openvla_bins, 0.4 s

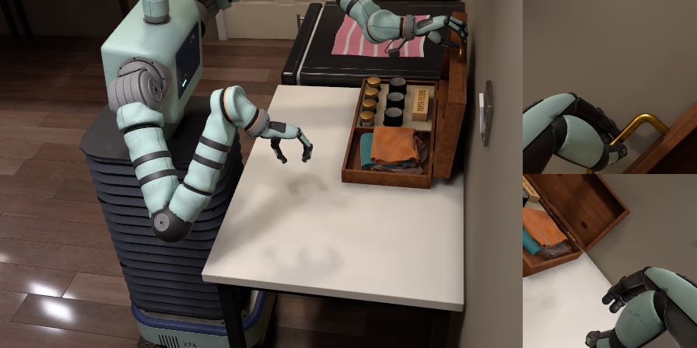R 75 -39 1470, 28 75 60, 96 -17 -23, 35, tips 12 16 104, 18 63 105, 3 63 105. L 494 -327 1599, 82 53 19, -51 56 65, 5, tips 13 -31 104, 18 -49 105, 3 -50 104. Base. Camera 1087, -10 -77 -62

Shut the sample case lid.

128 128 128 128 128 128 110 128 128 128 128 128 128 128 128 128 102 124 133 128 128 128 0 128 128 128 127 129 128 128 129 128 128 128 128
